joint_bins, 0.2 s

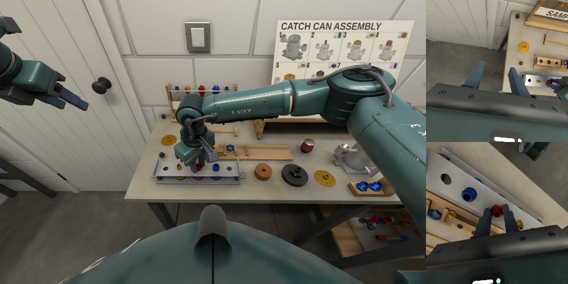R joints 93 6 -103 92 -87 77 -142, 406 49 59, 0 0 -100, -73 68 0, 25. L joints 77 78 -50 120 -96 92 34, 442 347 263, 49 -4 -87, -10 -100 -1, 50. Torso joints 402. Base. Head 0 46. Camera 110 0 471, 70 0 -72, 0 -100 0

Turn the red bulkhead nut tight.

128 128 128 128 128 128 179 0 128 128 128 128 128 128 128 116 128 128 128 128 128 128
